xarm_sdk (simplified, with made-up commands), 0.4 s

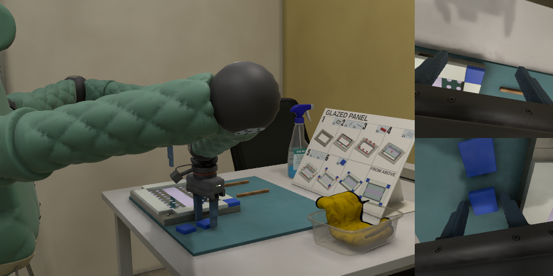R 604 -60 29, 0 0 -100, -36 93 0, 53. L 675 366 94, 0 0 -100, 99 13 0, 110. Camera 234 -1225 476, 31 94 -18, 95 -32 -3
right.set_servo_cartesian([604.3, -60.1, 29.3, 179.9, -0.2, -159.0])
right.set_gripper_position(406)
left.set_servo_cartesian([675.3, 366.4, 94.4, 180.0, 0.2, 97.7])
left.set_gripper_position(850)

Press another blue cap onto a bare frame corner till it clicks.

right.set_servo_cartesian([604.4, -60.1, 30.1, 180.4, 0.0, -159.0])
right.set_gripper_position(259)
left.set_servo_cartesian([675.2, 366.6, 94.5, 180.0, 0.1, 97.6])
